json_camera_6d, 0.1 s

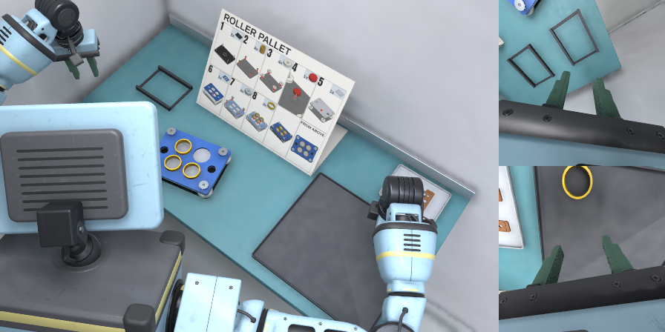R 316 157 1218, 1 49 87, -31 83 -46, 60. L -414 -238 1273, 2 49 87, -99 14 -6, 36. Base. Camera 1231, -2 -50 -87
{"right": {"position": [0.316, 0.157, 1.218], "rotation": [0.949, 0.272, -0.158, -0.315, 0.831, -0.459], "gripper": 0.060}, "left": {"position": [-0.414, -0.238, 1.273], "rotation": [0.156, 0.858, -0.489, -0.988, 0.143, -0.063], "gripper": 0.036}, "base": [0.000, 0.000, 0.000]}

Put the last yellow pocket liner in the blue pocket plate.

{"right": {"position": [0.363, 0.175, 1.211], "rotation": [0.928, 0.321, -0.189, -0.372, 0.814, -0.446], "gripper": 0.060}, "left": {"position": [-0.414, -0.238, 1.273], "rotation": [0.155, 0.858, -0.489, -0.988, 0.143, -0.064], "gripper": 0.036}, "base": [0.000, 0.000, 0.000]}
